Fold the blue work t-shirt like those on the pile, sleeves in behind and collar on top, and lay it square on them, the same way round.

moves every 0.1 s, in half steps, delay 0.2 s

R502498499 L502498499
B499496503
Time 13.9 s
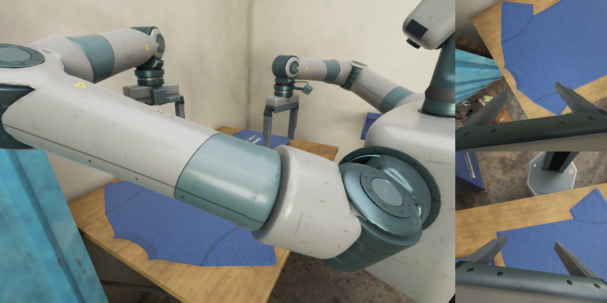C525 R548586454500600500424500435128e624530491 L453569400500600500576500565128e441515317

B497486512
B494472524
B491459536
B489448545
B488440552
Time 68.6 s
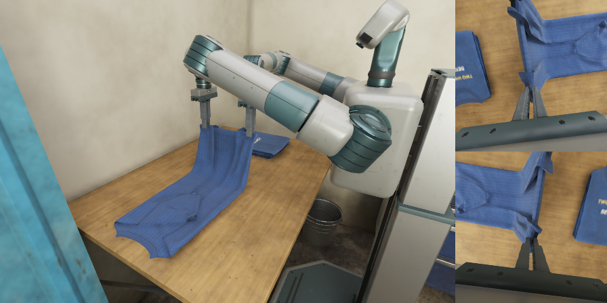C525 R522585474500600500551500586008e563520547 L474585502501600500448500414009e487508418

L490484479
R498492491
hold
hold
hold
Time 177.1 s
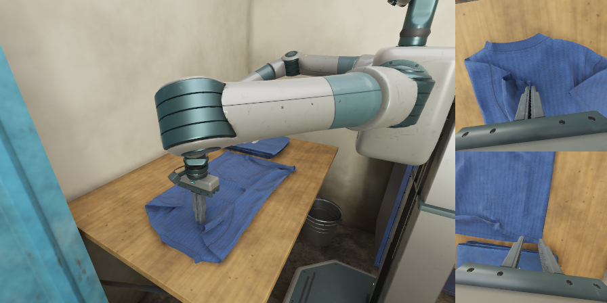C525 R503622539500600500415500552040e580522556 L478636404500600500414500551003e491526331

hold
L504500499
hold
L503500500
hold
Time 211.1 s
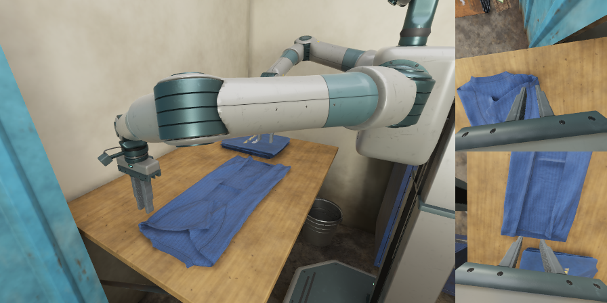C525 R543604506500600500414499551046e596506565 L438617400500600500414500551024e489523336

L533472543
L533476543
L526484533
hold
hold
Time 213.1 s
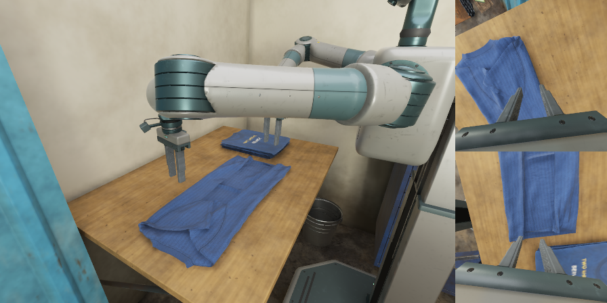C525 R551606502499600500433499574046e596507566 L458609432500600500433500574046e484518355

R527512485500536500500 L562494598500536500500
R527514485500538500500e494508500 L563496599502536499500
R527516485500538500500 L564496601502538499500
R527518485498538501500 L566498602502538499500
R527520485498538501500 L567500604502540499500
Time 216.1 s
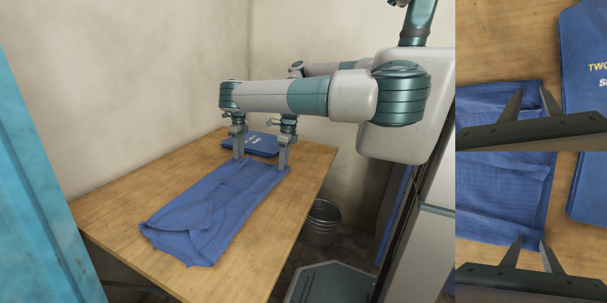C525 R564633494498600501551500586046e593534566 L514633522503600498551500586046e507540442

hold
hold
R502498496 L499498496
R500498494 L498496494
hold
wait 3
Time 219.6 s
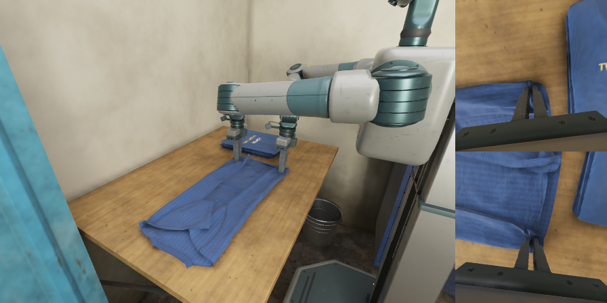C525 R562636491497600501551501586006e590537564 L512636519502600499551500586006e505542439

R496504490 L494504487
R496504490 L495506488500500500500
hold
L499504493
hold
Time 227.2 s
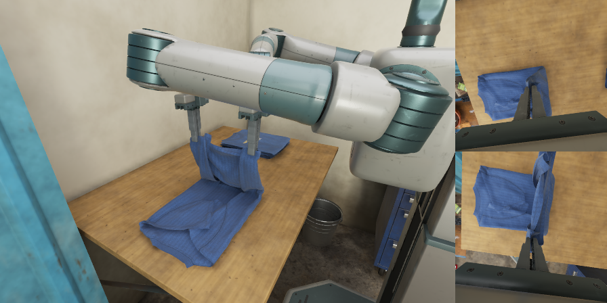C525 R517582418497600502551500586006e541500494 L468583447504600498551500586006e464508362

B500525500
hold
hold
hold
R503498500
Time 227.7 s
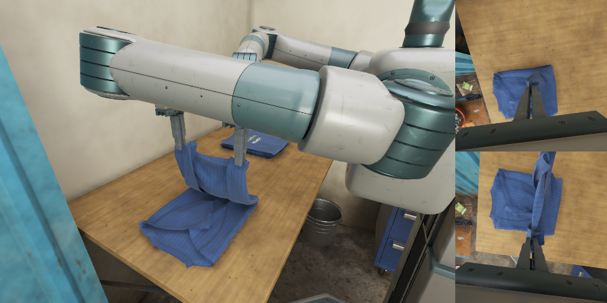C525 R510583405498600502551499586006e536500485 L461583435504600498551499586006e458508352

hold
hold
hold
hold
hold
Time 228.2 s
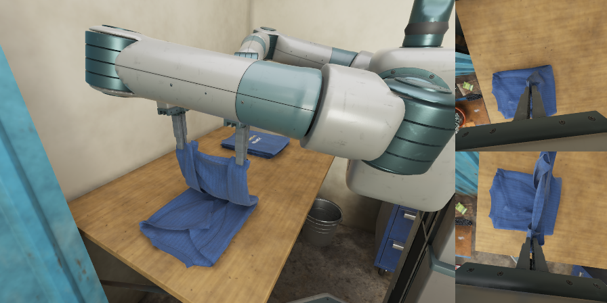C525 R510582406497600502551500586006e535500485 L461583435503600498551500586006e458508352

hold
hold
hold
hold
R495502488 L495502488
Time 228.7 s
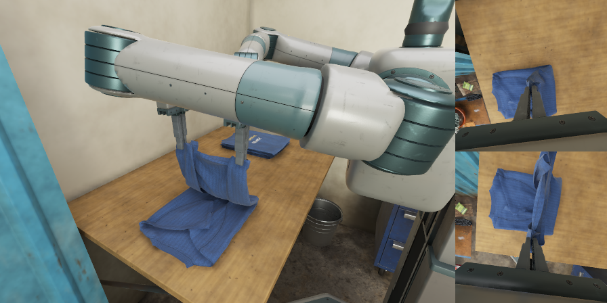C525 R510582406497600502551500586006e536500485 L461583435503600498551500586006e458508352

R489506475 L487504476
R480510462 L480510462
R473516451 L473514451
R471520446 L471520448
R468526443 L468526445
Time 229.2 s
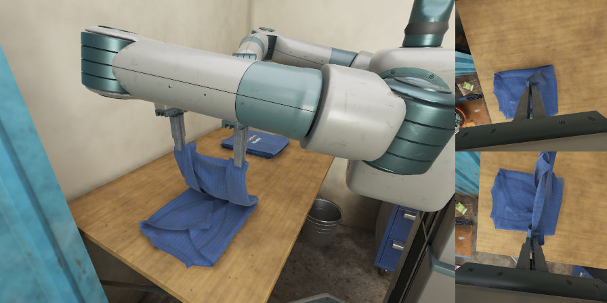C525 R508584403497600502551500586006e532502480 L459584432503600498551500586006e457509347

R468532443 L468532445
R467538444 L468538445
R470548444 L469548447
R471556446 L471558448
R472566450 L472568450
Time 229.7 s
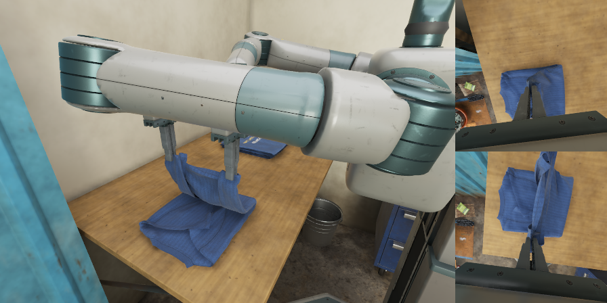C525 R502589392498600502551500586006e526507469 L453590422504600498551500586006e455513338

R473574451 L472574453e494536466
R475578453 L475576456e495536467
R476580457 L477578459e496538471
R479576460 L480576462e496546474
R480576465 L481574463e497544476
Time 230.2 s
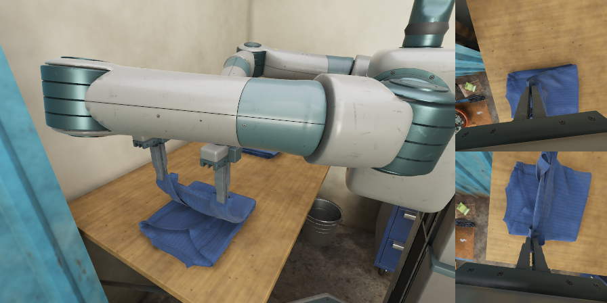C525 R496603382498600502551499586006e520517459 L447603413504600498551500586006e454520330

R482572468 L482572468
R483570472 L485568471500500503500
R486564475 L487564476
R487558476 L490558479
R490552479 L491552481
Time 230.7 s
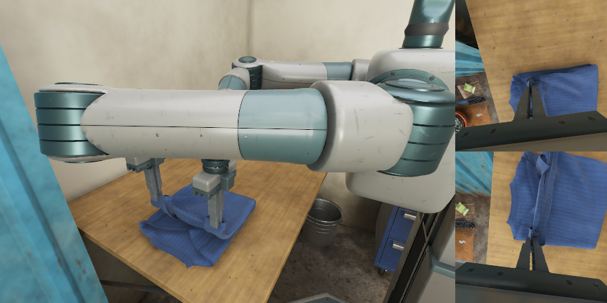C525 R492617376498600502551500586006e518527451 L443617406503600498551500586006e453528326

R493544483 L492544485
R496530490 L496530490
hold
R502506499 L502504499
hold
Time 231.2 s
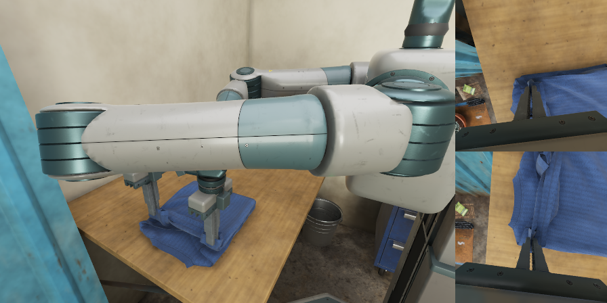C525 R490627372497600502551500586006e517533447 L441627403503600498551500586006e453532325

hold
hold
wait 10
R502502499 L502502499500502500500
R502506499 L500506497
R500510497 L499512496
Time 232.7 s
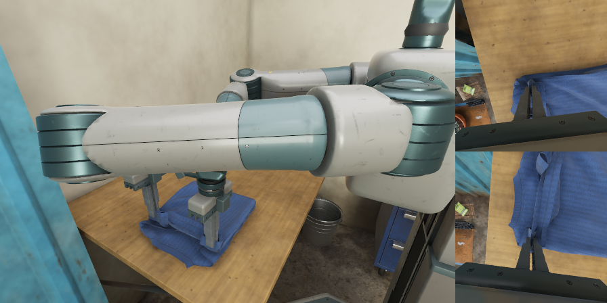C525 R489627372497600502551500586006e517533447 L441627403503600498551500586006e453532325

R500512497501500502510 L500512494500500500510
R498508494497500503508 L499508493498500501508
R496504493495500504512 L498504491497500503507
R495500491494502505500 L496500490495500504500
R498498491494500505508 L495498491493500504508
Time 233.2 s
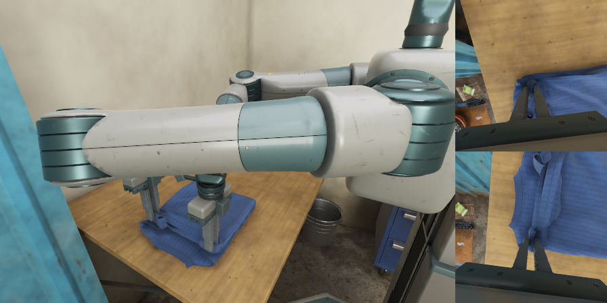C525 R489629371496600501551501586018e517534447 L440629402503600498552501586017e453534324

R496496490493500504500 L496496490491500505500
R495496488491500505500 L495496488491500505500
R491496481490500506500 L491496481490500506500
R489498475490500506500 L488496474490500506500
R484498469488500508500 L484496469488500508500
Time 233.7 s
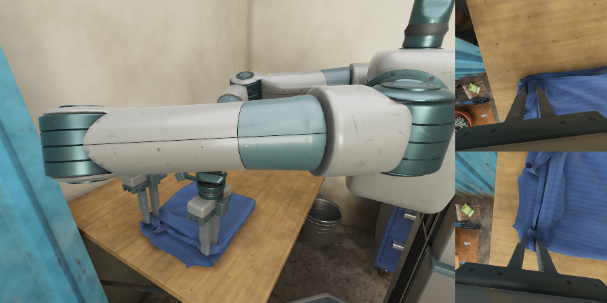C525 R487629369493600496551507586026e517535448 L439629399500600493552507585025e453533326

R481498466488500508500e500510494 L481496466488500508500
R481498466487500509500e499506493 L480496465487500509500
R482496465487500509500e500512494 L480496465487500509500
R482498465487500509500e502514499 L481498466487500509500
R482492465488500508504 L481492466488500508504
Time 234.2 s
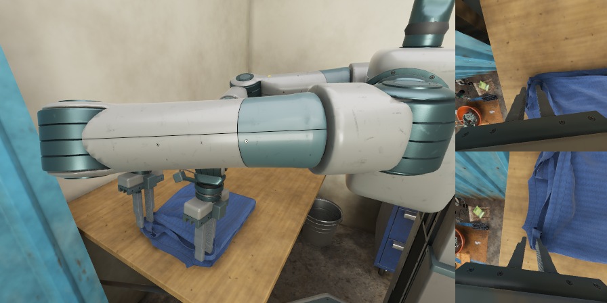C525 R484629363489599488551516585026e517537447 L435629393495599485551516585025e453531325

R485474473491500505500 L485474471491500505500
R491450484494500502506 L491450481494500502506
R506422510502500499500 L508422506502500499500
R521404540509500495506 L526404536509500495506
R539404572516500491500 L547404568516500491500
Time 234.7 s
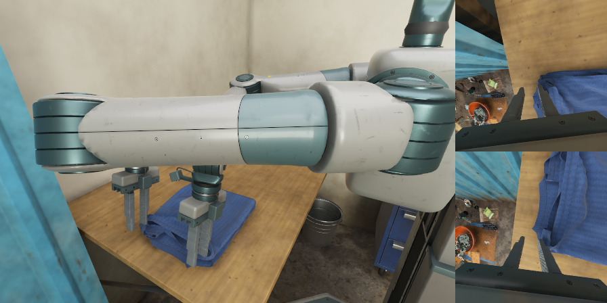C525 R481624358486598483550522584036e517535447 L432624388492598480551521584036e453527324

R550416597519500489504 L561416590519500489504e501468528
R558440614521500490500 L570440607518500484500e502480551
R563464623522500492504 L573462614515500484504
R567480628523500496500e526450573 L576478617513500481500
R568488629521500497504 L576486617511500482504
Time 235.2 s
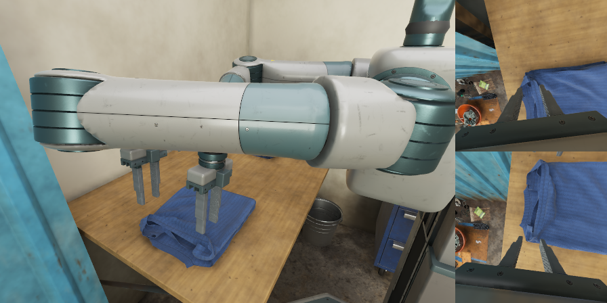C525 R489609375491599494551510585050e520522458 L442610404499600490552509585050e453521329

R564496622517500498500 L573496611509500486500
R562506616511500498504 L571504605506500492504
R558512609 L567510601
R554514601 L562512595
R541510574 L546510571
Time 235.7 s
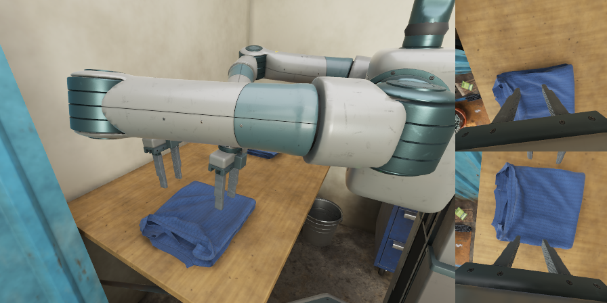C525 R501609398492600504551500586058e526516473 L455609425508600495552500585058e455524345

hold
hold
hold
hold
L503498500
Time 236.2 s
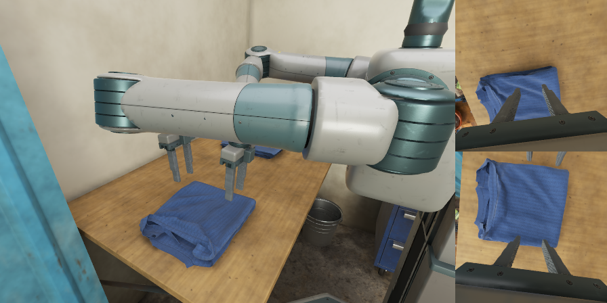C525 R505610407492600505551500586058e530516482 L461610434508600496552500585058e457525354

R504498505 L505498503
R510498515 L512498514
R518500527 L518500527
R526506541e526498541 L527506540
R532512552 L532512549
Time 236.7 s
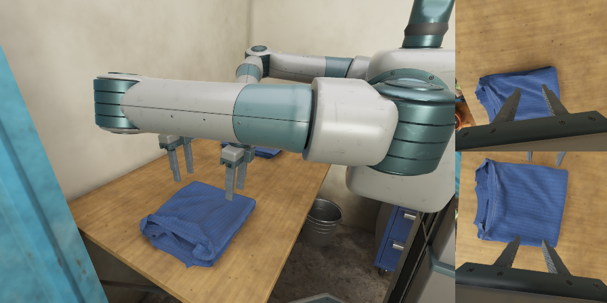C525 R506611409492600505551500586058e531516483 L462611436508600496552499585058e457525355

R536518559 L535520555
R537526561 L536526556
R536534559 L535534555
R534544558499502498500 L532542552
R529554552 L528554544
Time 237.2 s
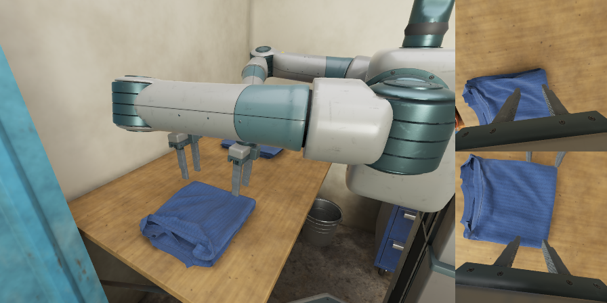C525 R512614419492600505551500586058e537517493 L468614446508600496552500585058e461528365

R526562541e527542537 L524564537
R519566528 L517566525500498503500
R512566516 L511566512
R505560506 L507558505
R503552500 L503550500
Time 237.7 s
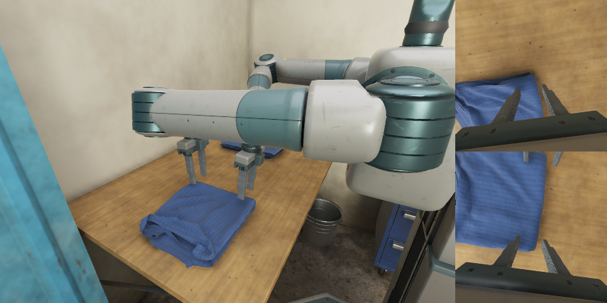C525 R516626427493600504552500585058e542526499 L472626453507600495552500586058e465536373

R502536499 L502532499
L502518499
hold
L502500499
hold
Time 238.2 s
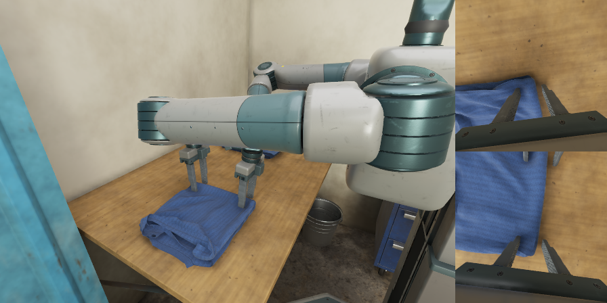C525 R517633427493600504552500585058e542531499 L472633453507600495551501586058e466540374

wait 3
L500498497
R500498497
hold
L500498497
R502498499
hold
hold
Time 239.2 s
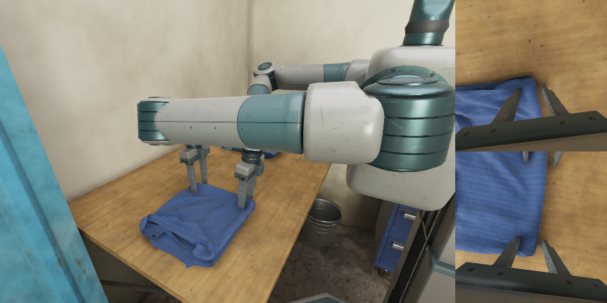C525 R516633427493600504552500585058e542531499 L472633452507600495551500586058e466540374

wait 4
R502500499 L502500499
R502502499 L502502499
hold
L502502499
hold
R502502499
L502502499
hold
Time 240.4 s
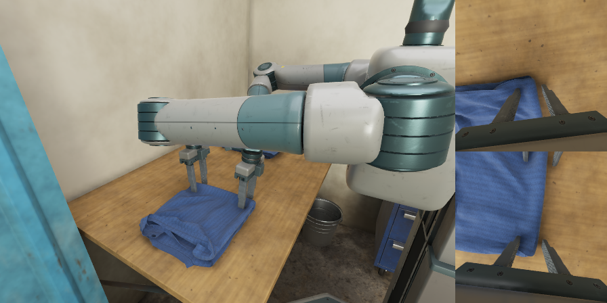C525 R516633427493600504552500585058e542532499 L472633452507600495551501586058e466540374

hold
R500500497500500500494 L502500496502500499494
R499500496 L500500494
R498500494500500500493 L499500493502500499493
R496500493 L498500491500500500500
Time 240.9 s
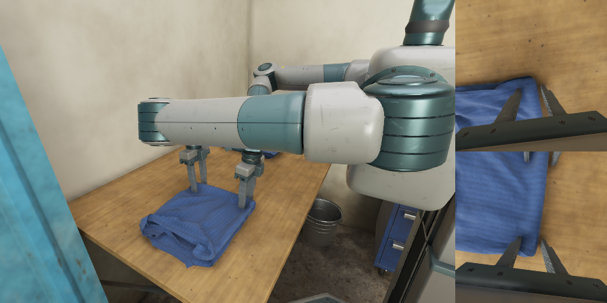C525 R516634427493600504552500585052e542532499 L471634452507600496551500586052e466540374

R498500491500500500492 L498500491500500500493
R496500490 L496500490
R496500490501500502494 L496500490500500500493
R495502491 L496502490
R495502491500500500493 L496502490500500500493
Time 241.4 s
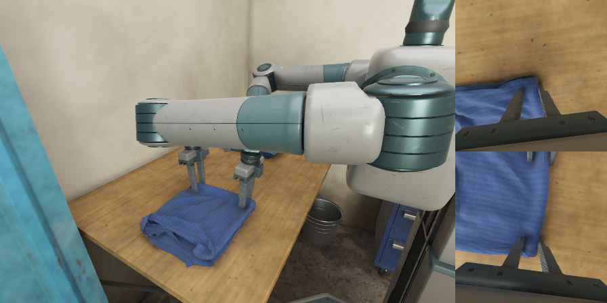C525 R515634426493600504552500585032e541532497 L471634451507600496551500586032e465540372

R496502490500500500500 L496502490
R496500490500500500493 L496502490500500500492
R496500490 L496502490
R496502490500500500492 L496502490500500500493
R496502490 L495502488
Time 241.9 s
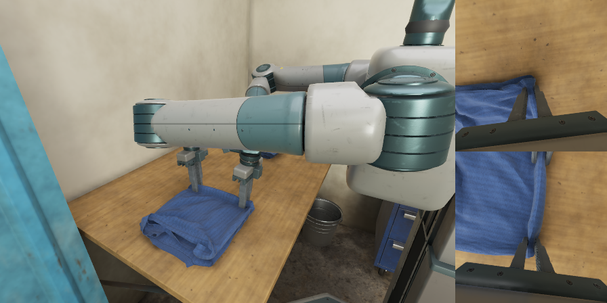C525 R514634424493600504552500585020e540533496 L470634449507600496551500586019e464540371

R496502490500500500493 L495504488500500500492
R496502490500500500493 L495504488500500500492
R496502490500500500495 L495502488
R496502490500500500495 L495502488
R498502491 L496502490
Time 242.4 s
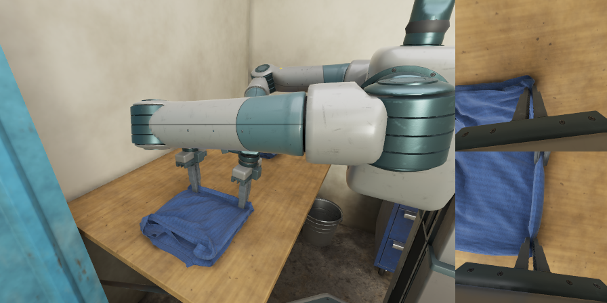C525 R513634423493600505552500585008e539533494 L469634448507600496551500586009e464540369

hold
hold
hold
hold
L499504496
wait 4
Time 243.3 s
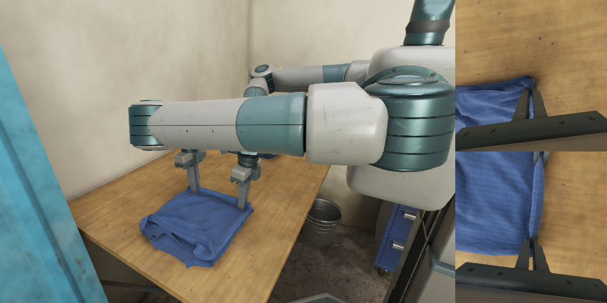C525 R513634422492600505552500585008e538533494 L468634447507600496551499586008e463540368

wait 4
R502502496 L500502497
R502500496 L500500497
R502498496 L500498497
R502494496 L502494496
R502488496 L502488496
R502482496 L500480494
R500472497 L499470496
R499462496 L498460494
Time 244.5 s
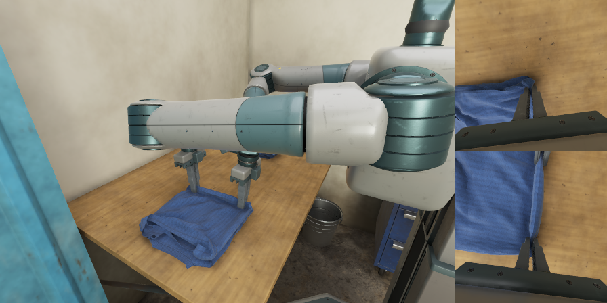C525 R513632422493600505552500586008e538532494 L468633447507600496551500586008e463540368

R498452494 L498450494
R498446491 L498446491
R499458493 L499456493
hold
hold
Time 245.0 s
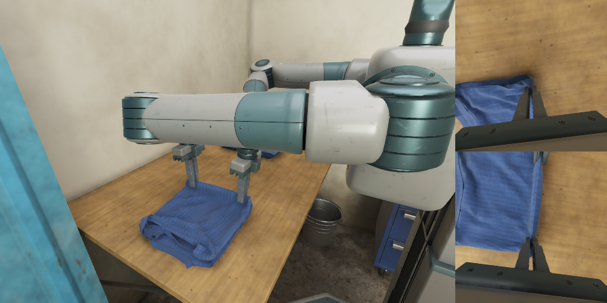C525 R512624421492600504552500585008e538527494 L468625446507600496551500586008e462535366

hold
R503498500
hold
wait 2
R502492499 L503492500500500500497
R502486499 L504486499
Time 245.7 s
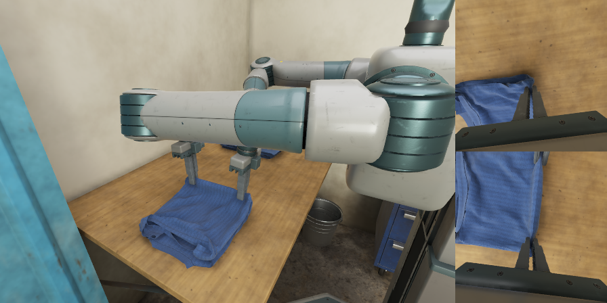C525 R512623421493600504552500585008e538526494 L468624445507600496551500586008e461534366

R502482499 L504482499
R502484499 L503482497
R500484497 L500482497
R500486497 L500484497500500500497
R500488497 L500488497
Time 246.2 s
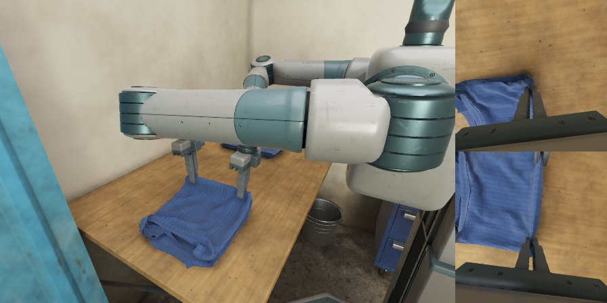C525 R512621420493600504552500585008e538525494 L468621445507600496551500586007e461533366

hold
hold
hold
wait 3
R500488497e498484494 L500486497
R500476494501500502500e496476493 L499474493501500502500
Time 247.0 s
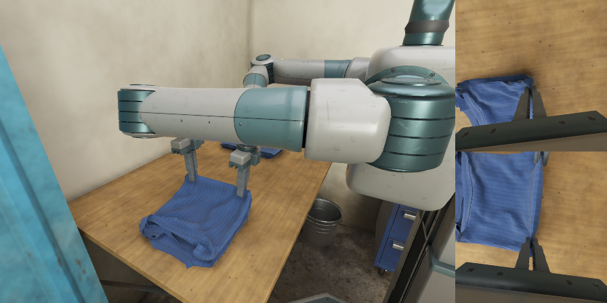C525 R512619420493600504552500585008e538524494 L468620445508600496551500586007e461532365

R498462491e495470488 L496460490
R498454489 L497452487
R495446486502500499500 L494446487
R494440487 L494438487
R492432485502500499500 L492432485
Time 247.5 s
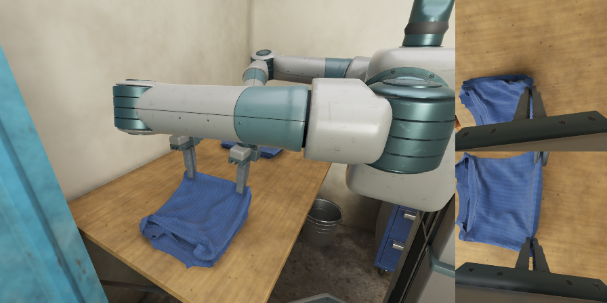C525 R511613419492600505552500586008e537518492 L467613444507600497551499586007e460528363

R493426483502500499500 L493426483502500499500
R493420480 L491420481
R492416478503500497500 L492416478502500499500
R490412477e497438476 L489410478503500497500
R487408476504500499500 L489408475503500497500
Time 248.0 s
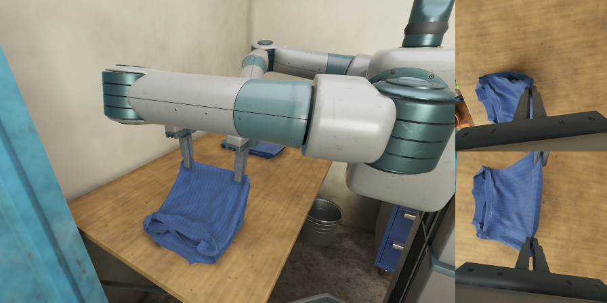C525 R509600416493600506552499586008e537509489 L465600441507600497551499586007e459521358

R486404475506500498500 L487404476505500496500
R486402472506500498500 L488402474505500496500e498448467
R486400475507500496500 L486398475506500498500e498450464
R487400476507500496500 L487398476507500496500e499452466
R490398482507500496500 L490398482507500496500
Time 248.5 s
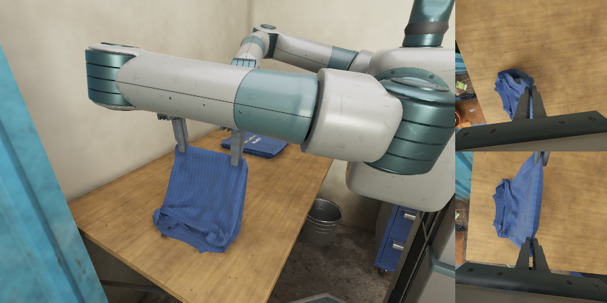C525 R506582411495599509552495585008e536496483 L462582436510600500551495586007e458511351

R492400485509500495500 L492398488509500495500
R493398492509498495500 L492398491509498495500
R495398497510498494500 L492398494510498494500
R494402502513496494500 L490400495510496494500
R494404505513496494500 L489404496513494494500
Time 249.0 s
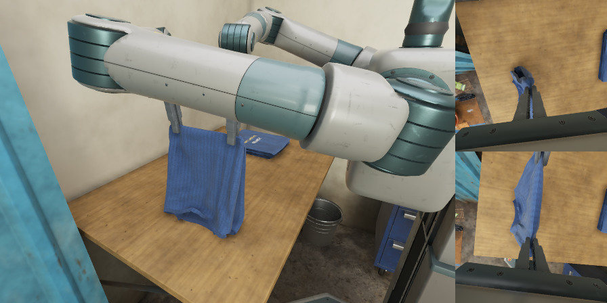C525 R504563408498599515551488585008e537485476 L460563433513599506551488585007e458503345

R494412508515494492500 L489410499513494494500
R495418512515492492500 L489418499515492492500e504472483
R496426520515488492500 L487426503515490492500
R496434532515484492500e520454483 L485434508515484492500
R497442542516482494500e529448488 L484440512514480495500
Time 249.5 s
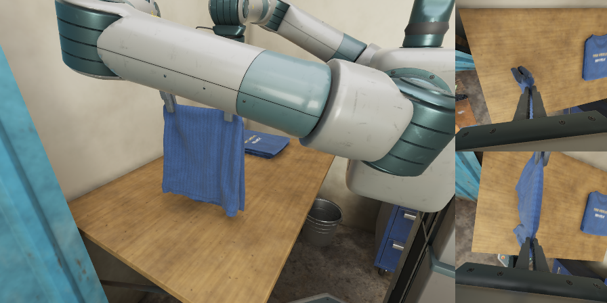C525 R502547410501597523547479586008e539475470 L457547433517597515546479586007e459497340

R498448549516480494500e532450494 L482446513514478495500
R498454549514478495500e533452495 L485456513514478495500
R500462545513480497500e533456495 L486462512512480495500
R499474533509486498500e526466496 L491474508
Re514480498 L495484504504492499500
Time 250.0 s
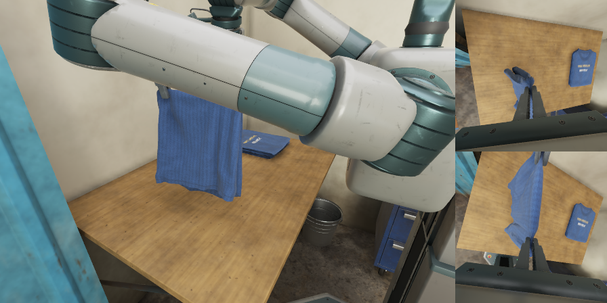C525 R501537418501595533534469589008e544466468 L453537435517595526534469589007e459495337

hold
hold
hold
hold
hold
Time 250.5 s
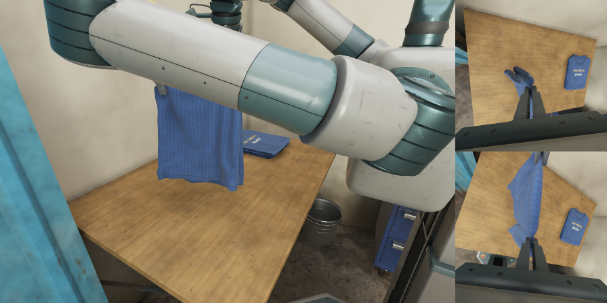C525 R501535420501594535531467589008e547463468 L452536435517594529530467589007e459494336

L504496502
R507496502 L507496505
hold
hold
R504498502 L506498500
